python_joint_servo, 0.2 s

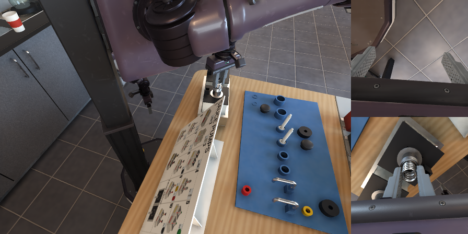R joints 108 20 -117 129 -64 0 98, 302 -60 980, 0 0 -100, -99 -12 0, 23. L joints -38 4 16 68 -15 -31 -3, 60 330 543, 0 0 -100, 0 100 0, 110. Torso joints 811. Base. Camera -48 -532 1478, 20 59 -78, 93 -36 -3
right.servo_j([1.877, 0.357, -2.041, 2.259, -1.116, 0.003, 1.712])
right.gripper.move(0.023)
left.servo_j([-0.663, 0.063, 0.280, 1.186, -0.256, -0.538, -0.053])
left.gripper.move(0.110)
torso.move(0.811)
base.move(0.000, 0.000, 0.000)

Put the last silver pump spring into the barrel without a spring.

right.servo_j([1.861, 0.354, -2.053, 2.253, -1.109, -0.018, 1.706])
right.gripper.move(0.020)
